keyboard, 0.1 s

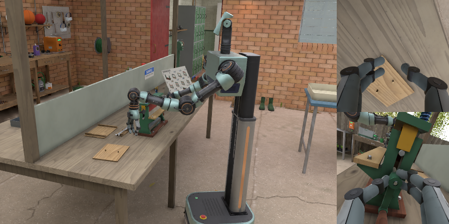R -38 676 2258, -35 2 -94, -88 -35 32, 9, tips 0 -12 143, 12 14 145, -12 15 145. L -188 688 1722, 0 100 -1, 61 -1 -80, 30, tips 0 24 145, 12 -23 147, -12 -23 146. Base. Camera 800, 1 31 95, 100 -3 0

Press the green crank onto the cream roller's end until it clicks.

R> w2 x9
